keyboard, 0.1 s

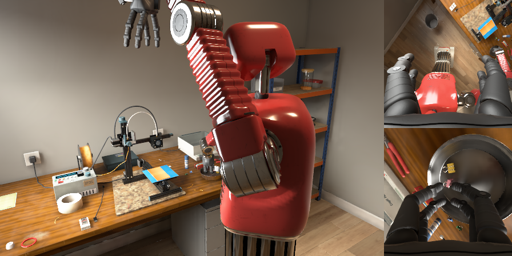R 92 753 1540, 10 86 49, -17 50 -85, 14, tips 18 -16 146, 18 14 146, -18 13 146, -18 -13 146. L -158 -10 908, -13 99 4, 28 0 96, 126, tips 18 74 147, 18 -74 147, -18 -74 147, -18 74 147. Camera 794, -1 30 95, 100 3 0

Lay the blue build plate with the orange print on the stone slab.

-
